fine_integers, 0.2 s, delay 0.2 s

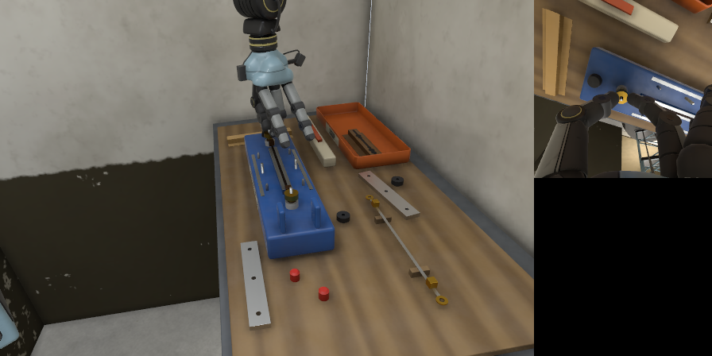R 754 112 117, 1 0 -100, -29 -96 0, 12, tips 0 -19 176, 30 124 157, 0 17 178, -30 124 157. Camera 195 -492 455, 57 65 -50, 72 -69 -7
75425,11202,11696,-31062,4523,-169,1191,0,-1855,17552,3034,12445,15714,0,1666,17827,-3034,12445,15659

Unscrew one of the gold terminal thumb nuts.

75495,11245,11360,-30282,-8421,-91,1224,0,-1856,17627,3034,12470,15692,0,1639,17827,-3034,12448,15654
